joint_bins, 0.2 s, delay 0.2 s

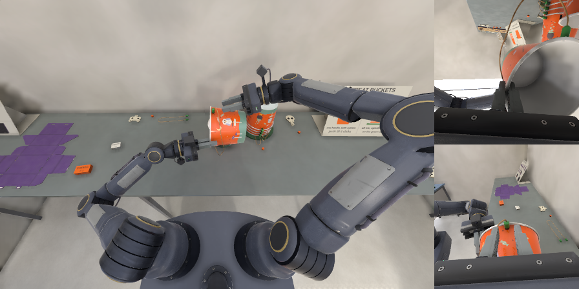R joints 19 30 30 91 41 63 77, 492 -34 397, 0 94 -34, 100 0 0, 26. L joints 66 101 92 126 -72 33 -34, 411 10 283, 25 -97 -4, 97 25 1, 4. Torso joints 573. Base. Head 0 54. Camera 46 -4 777, 58 0 -81, 0 -100 0

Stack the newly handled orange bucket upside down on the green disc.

128 128 128 128 128 128 128 61 128 128 128 128 128 128 128 0 128 128 128 128 128 128
